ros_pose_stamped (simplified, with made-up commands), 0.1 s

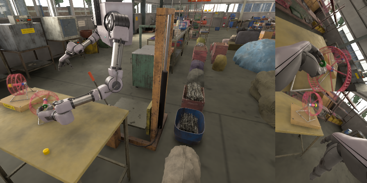R 378 -440 146, 0 0 -100, 100 0 0, 71, tips 15 -12 123, 26 104 124, 5 44 74, -11 40 67, -27 38 60. L 536 139 106, 4 -100 0, -96 -4 27, 24, tips 15 -27 124, 22 -66 126, 5 -66 125, -12 -41 60, -27 -39 54. Base. Camera 343 1063 625, -39 -78 -49, -89 45 -1
right_pose: {position: {x: 0.3777, y: -0.4401, z: 0.1462}, orientation: {x: -0.707, y: -0.707, z: 0.000, w: 0.000}}
right_gripper: {position: 0.0712}
right_thumb: {thumb_x: 0.0150, thumb_y: -0.0123, thumb_z: 0.1230}
right_index: {index_x: 0.0258, index_y: 0.1044, index_z: 0.1245}
right_middle: {middle_x: 0.0050, middle_y: 0.0435, middle_z: 0.0744}
right_ring: {ring_x: -0.0113, ring_y: 0.0396, ring_z: 0.0666}
right_little: {little_x: -0.0270, little_y: 0.0376, little_z: 0.0596}
left_pose: {position: {x: 0.5356, y: 0.1387, z: 0.1064}, orientation: {x: 0.574, y: -0.413, z: 0.439, w: 0.555}}
left_gripper: {position: 0.0240}
left_thumb: {thumb_x: 0.0146, thumb_y: -0.0270, thumb_z: 0.1243}
left_index: {index_x: 0.0221, index_y: -0.0658, index_z: 0.1257}
left_middle: {middle_x: 0.0050, middle_y: -0.0662, middle_z: 0.1247}
left_ring: {ring_x: -0.0116, ring_y: -0.0414, ring_z: 0.0601}
left_little: {little_x: -0.0274, little_y: -0.0388, little_z: 0.0542}
base: {forward: 0.0000, left: 0.0000, turn_left: 0.000}

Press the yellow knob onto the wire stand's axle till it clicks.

right_gripper: {position: 0.0713}
right_thumb: {thumb_x: 0.0150, thumb_y: -0.0120, thumb_z: 0.1231}
right_index: {index_x: 0.0259, index_y: 0.1044, index_z: 0.1244}
right_middle: {middle_x: 0.0050, middle_y: 0.0435, middle_z: 0.0743}
right_ring: {ring_x: -0.0111, ring_y: 0.0396, ring_z: 0.0665}
right_little: {little_x: -0.0270, little_y: 0.0377, little_z: 0.0600}
left_pose: {position: {x: 0.5355, y: 0.1477, z: 0.1063}, orientation: {x: 0.574, y: -0.413, z: 0.438, w: 0.555}}
left_gripper: {position: 0.0388}
left_thumb: {thumb_x: 0.0146, thumb_y: -0.0189, thumb_z: 0.1243}
left_index: {index_x: 0.0232, index_y: -0.0750, index_z: 0.1257}
left_middle: {middle_x: 0.0050, middle_y: -0.0748, middle_z: 0.1247}
left_ring: {ring_x: -0.0115, ring_y: -0.0404, ring_z: 0.0631}
left_little: {little_x: -0.0274, little_y: -0.0378, little_z: 0.0567}
base: {forward: 0.0000, left: -0.0001, turn_left: 0.000}
